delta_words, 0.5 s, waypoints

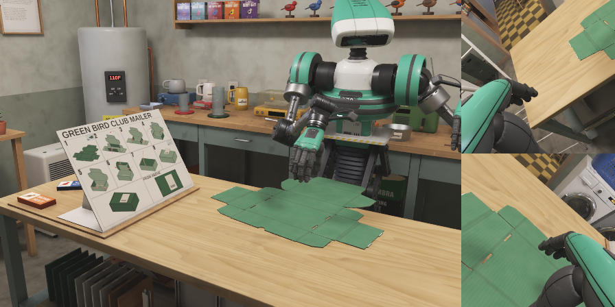R 249 400 1178, 0 100 0, -52 0 -85, 96, tips 15 -12 123, 21 106 124, 4 106 125, -13 107 122, -28 104 102. L 671 299 1165, 0 100 0, 52 0 85, 96, tips 15 12 123, 21 -106 124, 4 -106 125, -13 -107 122, -28 -104 102. Base. Camera 522, 0 28 96, 100 0 0

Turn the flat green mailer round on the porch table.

R right 0 close 41t561591466i505537473m500537486r497524488l493512491 L away 1 B500500500
